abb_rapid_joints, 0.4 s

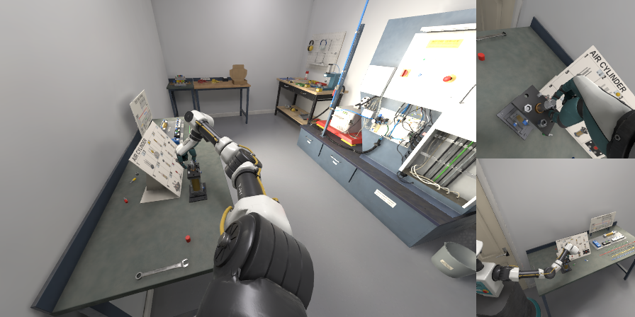R joints 33 67 61 89 -93 -64, 412 -616 1036, 1 0 -100, 73 69 1, 9, tips 12 29 124, 19 60 126, 6 45 70, -10 42 62, -21 40 57. Torso joints 391. Base. Head -74 35. Camera 21 -92 1510, 21 -79 -58, -96 -27 1
MoveAbsJ [33.5,66.8,61.4,89.5,-93.3,-64.4], vmax, fine, tool0;
g_MoveTo 8.8;
Set_thumb [12.2,28.9,123.9];
Set_index [19.1,60.3,125.8];
Set_middle [6.1,45.2,69.9];
Set_ring [-9.9,42.4,62.0];
Set_little [-21.2,40.4,56.5];
Set_torso [390.8];
Set_base [0.0,0.0,0.0];
Set_head [-74.5,34.8];

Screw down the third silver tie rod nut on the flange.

g_MoveTo 0.0;
Set_thumb [9.3,42.0,123.1];
Set_index [23.0,47.7,124.1];
Set_middle [6.0,45.1,69.9];
Set_ring [-9.9,42.3,62.1];
Set_little [-21.5,40.4,55.7];
Set_head [-74.4,34.9];
